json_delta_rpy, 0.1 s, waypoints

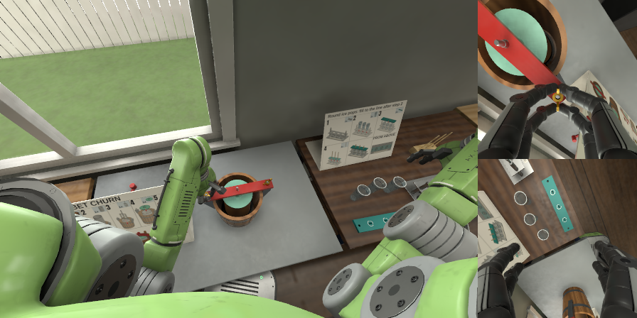R 445 -505 356, 0 0 -100, -100 10 0, 118, tips 18 -67 147, 18 67 147, -18 67 147, -18 -66 147. L 344 165 241, 0 1 -100, -91 41 0, 0, tips 18 8 145, 18 -6 146, -18 -6 146, -18 8 146. Base. Head 9 57. Camera 101 9 880, 53 8 -84, 15 -99 0

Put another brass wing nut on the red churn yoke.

{"right": {"position": {"x": 0.1, "y": 0.3, "z": 0.2}, "rotation": {"roll": 0.1, "pitch": 0.2, "yaw": -0.4}, "grip": 0.94, "thumb": {"thumb_x": 0.9, "thumb_y": -0.9, "thumb_z": 0.0}, "index": {"index_x": 0.0, "index_y": -0.1, "index_z": 0.1}, "middle": {"middle_x": 0.0, "middle_y": 0.4, "middle_z": 0.0}, "ring": {"ring_x": 0.0, "ring_y": 0.1, "ring_z": 0.0}}, "left": {"position": {"x": 0.1, "y": 0.7, "z": -0.9}, "rotation": {"roll": 0.0, "pitch": 0.9, "yaw": -52.3}, "thumb": {"thumb_x": 0.0, "thumb_y": -14.1, "thumb_z": -7.0}, "index": {"index_x": 0.0, "index_y": 22.6, "index_z": -12.9}, "middle": {"middle_x": 0.0, "middle_y": 21.3, "middle_z": -12.3}, "ring": {"ring_x": 0.0, "ring_y": -21.7, "ring_z": -11.9}}, "base": {"forward": -0.4, "left": 0.4, "turn_left": 0.0}, "head": {"pan": -0.5, "tilt": -0.1}}
